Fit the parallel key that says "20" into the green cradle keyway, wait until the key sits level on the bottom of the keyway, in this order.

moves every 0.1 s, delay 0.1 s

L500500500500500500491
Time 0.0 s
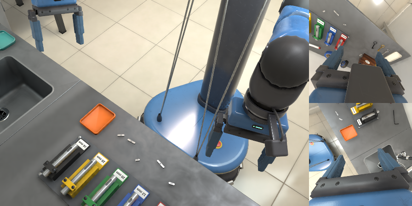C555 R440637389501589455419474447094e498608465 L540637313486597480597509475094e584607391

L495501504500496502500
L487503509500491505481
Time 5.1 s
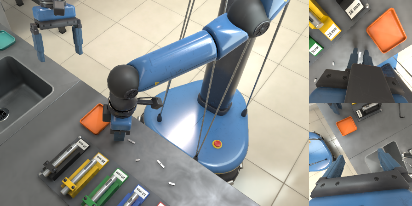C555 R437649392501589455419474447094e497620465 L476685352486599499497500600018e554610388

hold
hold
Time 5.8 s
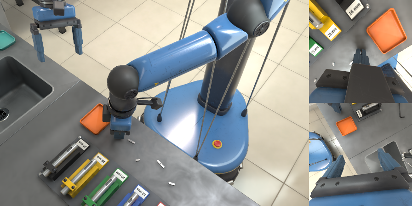C555 R437649392501589455419474447094e497620465 L476685352486599499497500600004e554610388

L500483496497498503500
L499474488495491506500
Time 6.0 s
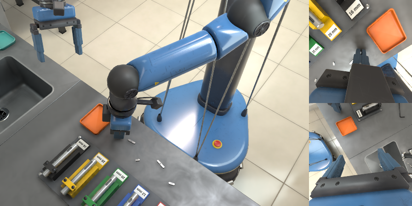C555 R437649392501589455419474447094e497620465 L476684352486599499497501600004e555610388

L498470479494485508500
L496474473494481509500
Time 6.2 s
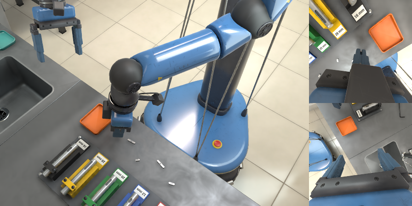C555 R437649392501589455419474447094e497620465 L476679350482598494490504599004e557612390

L496482469495479509500
L495488466496478510500
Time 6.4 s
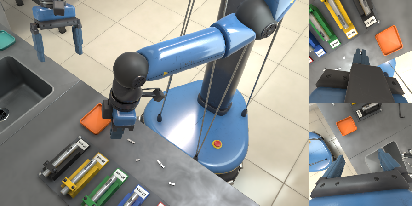C555 R437649392501589455419474447094e497620465 L475672342475596485472508596004e560613389

L495491465497478510500
L495494464498478509500
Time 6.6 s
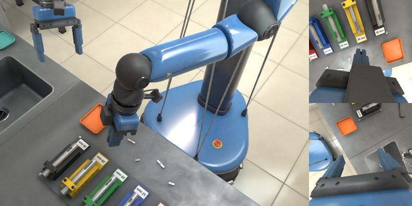C555 R437649392501589455419474447094e497620465 L474670336472594479459508591004e560613389

L495497465499479509500
L496500467500480507500
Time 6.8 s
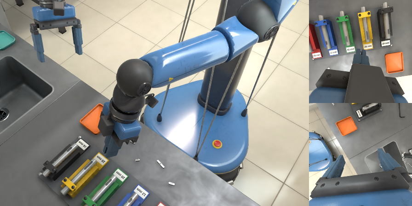C555 R437649392501589455419474447094e497620465 L473668326470591472440505580004e558611385

L497502471500483505500
L497502478500487503500
